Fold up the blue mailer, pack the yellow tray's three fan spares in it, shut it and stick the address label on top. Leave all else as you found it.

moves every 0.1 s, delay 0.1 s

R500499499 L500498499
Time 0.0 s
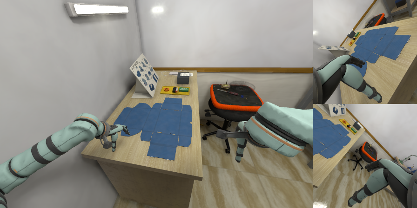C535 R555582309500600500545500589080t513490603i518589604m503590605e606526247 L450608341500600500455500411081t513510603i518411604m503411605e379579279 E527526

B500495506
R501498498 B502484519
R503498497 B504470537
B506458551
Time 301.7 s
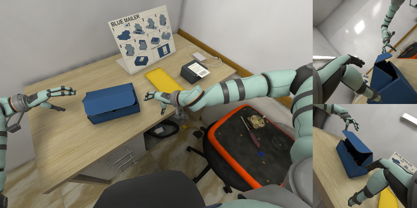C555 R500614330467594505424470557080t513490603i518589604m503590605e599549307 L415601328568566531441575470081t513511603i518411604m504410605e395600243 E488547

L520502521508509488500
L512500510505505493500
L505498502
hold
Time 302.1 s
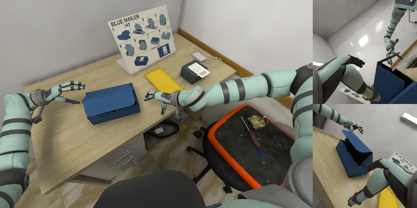C555 R500614329466594505424470557080t513490603i518589604m503590605e599549306 L421601334579555529449584481081t513511603i518411604m504410605e400599252 E488547

L500499499
hold
hold
hold
hold
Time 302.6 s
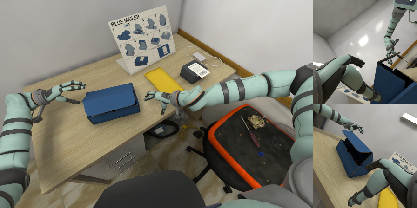C555 R500614330467594505424470557080t513490603i518589604m503590605e599549307 L421601334578555529448584481081t513511603i518411604m504410605e400599252 E488547

R499498498 L500498498
hold
hold
L500498499
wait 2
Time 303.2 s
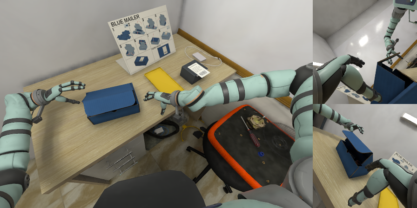C555 R499614329466594505424470557080t513490603i518589604m503590605e599549307 L421601334578555529448584481081t513511603i518411604m504410605e400599252 E488547

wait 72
R493485488511497505500t500510501i500495501m500495500 L510501501498500505500
R485472477521494508500t500516501i500490501m500489500 L519504503496500510500
R475472471522487502500t500515501i500488501m500488500e490509505 L520506503496500513500
R462480467519481493500t500507500i500488500m500488500e465488525 L516507504496500514500
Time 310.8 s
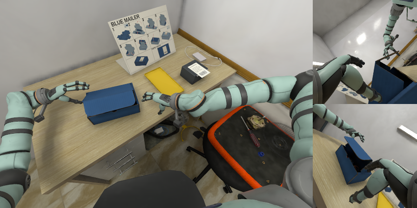C555 R495607324460589521422455545068t513501604i518582605m504582605e599554306 L426603335573564526440577478081t513511603i518411604m504410605e401600252 E488547

R452492467512479483500t500504500i500498500m500499500 L510508504496500510500
R447502470506480476500t500511500i500495500m500498500 L505508502497500506500
R446506476502486475500t500501500i500498500m500496500e405453526 L502507500498500504500
R447506481499494477500t500507500i500495500m500496500e403456510 L502506499499500504500
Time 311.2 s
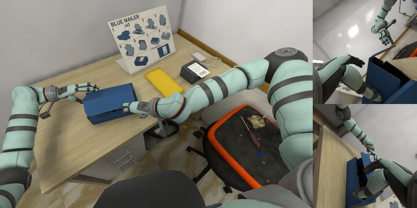C555 R474605311478594525404474512052t513510604i518574606m504577605e566539320 L430608337563574523430567474081t513511603i518411604m504410605e401600253 E488547

R451503487496504482500t500496500i500499500m500497500e414468497 L502504498
R459500492496510488500e433481490 L502503498t499500500
R475500496497508494500e460491491 L502503499
R490499498498504498500 L503505500
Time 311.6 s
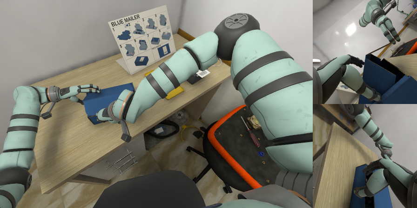C555 R455608307503598521402499518051t513508604i518572605m504573605e537529318 L430609337561576522428565474081t512509603i518411604m504410605e402600254 E488547

L503506501
L503506500t501503499
hold
R500499501
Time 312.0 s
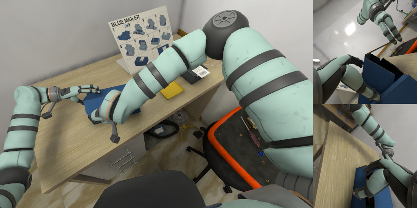C555 R454608307504598520402500520052t512507604i518572605m504573605e535529318 L430610337560577522427564474081t512509603i518411604m504410605e401600254 E488547

Lt502504498
R501499500
Lt502503499
L503505500t502502500
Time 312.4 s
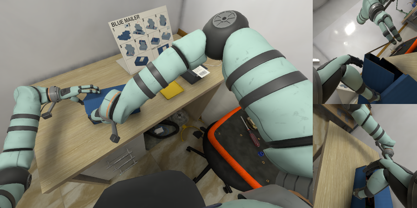C555 R454608307504598520402500520052t512507604i518572605m504573605e535529318 L430610337559577522427563473081t512509602i518411604m504410605e401600254 E488547

Lt502501500
R502499501 Lt502500500
Lt502499500
Lt503498501
Lt503497501
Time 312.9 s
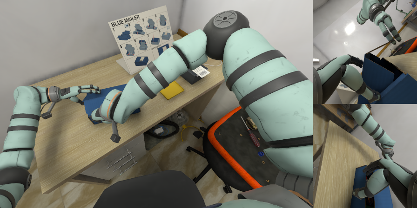C555 R454608307504598520402500520052t512507604i518572605m504573605e536529318 L430610337559578522427563473081t513507602i518411604m504410605e401599254 E488547

hold
hold
Lt501503500
hold
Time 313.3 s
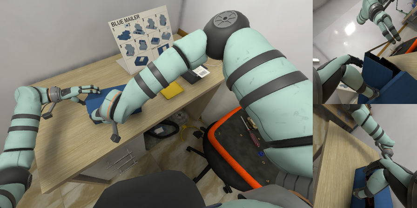C555 R454608307504598520402500520052t512507604i518572605m504573605e536529318 L430610337560577522428564474080t514503604i518411604m504410605e401600254 E488547

hold
Lt501503499
hold
hold
hold
hold
hold
Lt501503500
hold
hold
hold
hold
hold
hold
hold
hold
hold
hold
Lt500503499
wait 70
Lt501503500
hold
hold
hold
hold
hold
hold
hold
hold
hold
hold
hold
hold
Lt502503499
hold
hold
hold
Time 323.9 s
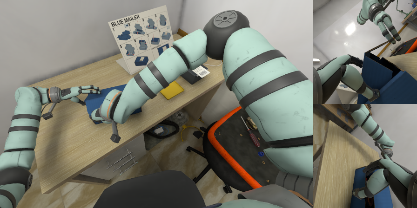C555 R454608307504598520402500520052t512507604i518572605m504573605e536529318 L430611337560577522428564474080t514504602i518411604m504410605e402600254 E488547

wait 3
Lt502503500
hold
R502499502
R504499507500501500500
R504501510501501500500 L503502500
R502505510503501500500
R500509510504501499500m499500500 L503502500
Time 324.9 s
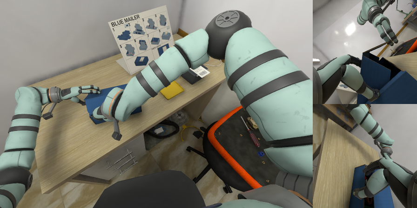C555 R455609310505598521402500521052t512507604i518572605m504572605e537530318 L430611337560577522428564474081t514504602i517410604m504410605e402600254 E488547

R498511511504500499500 L503502499
R497510511505500499500 L503502499i502501501
R497509512505501499500m498501500 Li502502501
R496507514504501500500
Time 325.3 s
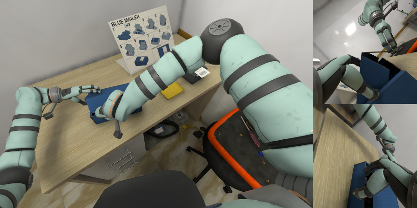C555 R454614314506596528402500521051t512507604i518572605m505571605e534534318 L431611337560577522428564474081t515504603i517409603m504410605e402600254 E488547

R496505515 L504502499
R497503513m497502500 Li503503501
R498500507
Rm498503499 Li503503501
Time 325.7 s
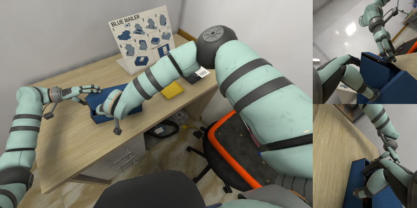C555 R452617320507595530402500521051t512507604i518572605m504570605e534536318 L431611337561576522428565473081t515504603i517410604m504410605e402600254 E488547

Li503504501
Rm498504500
Li503504501
Rm499504500 Lt501502500i502504501
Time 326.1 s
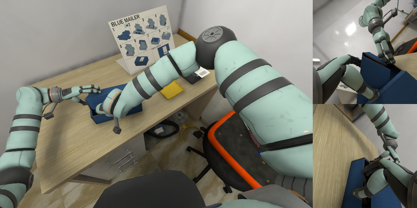C555 R452616320507595530402500522052t512507604i518572605m503571605e533536318 L431611337560576522428564474081t514504602i518411604m504410605e402600254 E488547

Li502505502
Li502507502
Rm500503500 Li501508502
Li501508502
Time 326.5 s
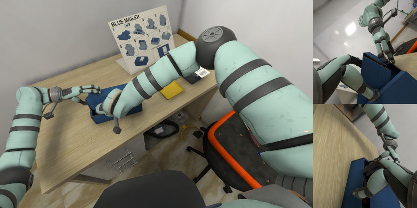C555 R452616320506595530402500522052t512507604i518572605m503572605e533536318 L431611337560577522428564474080t514504603i519413605m504410605e402600254 E488547

Rm500502501 Li500508502
L503503500499501502500i500508502
L505505500498501506500t501502500i500508502
L506506501497501509500
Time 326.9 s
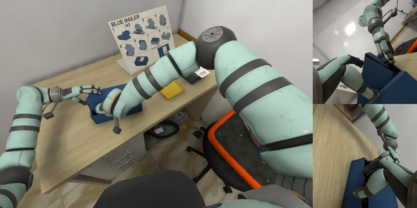C555 R452616320506595530402500522052t512507604i518572605m503573606e533536318 L431611337558579521426562473077t514504603i519418606m504410605e401599254 E488547

L507507501496500511500i499506501
L508507502496500511500
L507507502496500510500i499503500
L507508501497500509500
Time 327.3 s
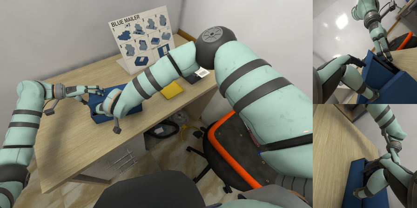C555 R452616320506595530402500521052t512507604i518572605m504572606e533536318 L433612338545588516417547471076t514505602i518422607m504410605e400597257 E488547

Rm499502500 L507508501497500508500i499501500
L506508501497500508500t502501500e505500505
Rm498502499 L505508501497500507500
L505508501498500505500
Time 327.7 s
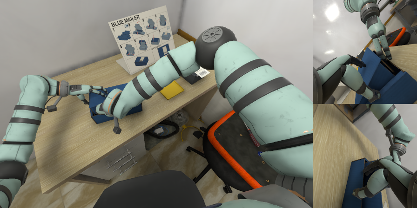C555 R452617320507595530402500521052t512507604i518572605m505571606e533536318 L434614339533594512412535468077t514506602i517421606m504410605e400596259 E488547

Li501501500
Rm497505500
hold
Rm497506500 L502506499t502500500
Li502502501
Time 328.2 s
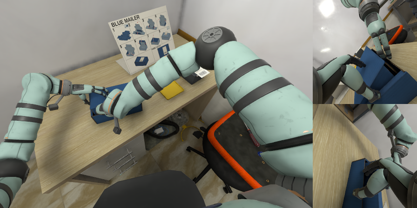C555 R452617320507595530402500521051t512507604i518572605m504570605e533536318 L434614339529595511411531468078t514506602i517421606m504410605e400595259 E488547

Rm496507501
hold
Rm496507500 Li502502500
Li502501500
Rm497507500
R501497502 L503506499499501501500
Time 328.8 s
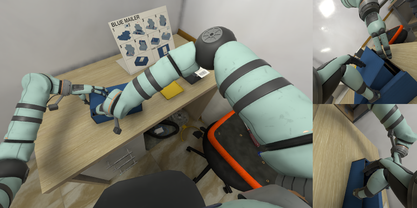C555 R452617320507595530402500521051t512507604i518572605m503571605e533536318 L434614339529595511411531468078t514506602i517420606m504410605e400595259 E488547

R502497500 L504506500498501503500i503501500
R503495496m497507500 L505505500498501505500
R505491489499501501500 L505504500498500507500i502502501
R510487492495502500500m497505499 L504503500497500508500
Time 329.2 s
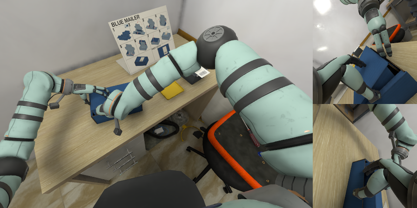C555 R453615317506595529402500521054t512507604i518572605m501576606e535535318 L435615339522597508409524467078t515507602i519421606m504410605e400594260 E488547

R521481511487506497500m500499500 L504503499496500510500
R530475528480510497500m502495500 L504503499496500511500i500501500
R536473536480510500500m503495500 L504504500497500511500i499500500
R541475539482507503500 L504504500497500510500i499499499
